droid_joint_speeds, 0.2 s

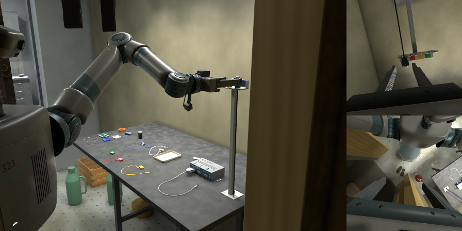R joints 163 19 -108 80 -24 111 -117, 355 -78 737, 0 0 -100, 0 100 0, 128. L joints -17 125 16 129 27 -88 112, 605 577 552, 70 71 -5, -71 70 2, 56. Torso joints 740. Base. Camera 557 -544 703, -15 96 -25, 99 15 -2

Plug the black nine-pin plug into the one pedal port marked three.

[0.00, 0.00, 0.00, 0.00, 0.00, 0.00, 0.00, 0.00, -0.03, -0.02, -0.01, 0.01, -0.11, -0.02, 0.05, 0.56, 0.000, 0.000, 0.000, 0.00]
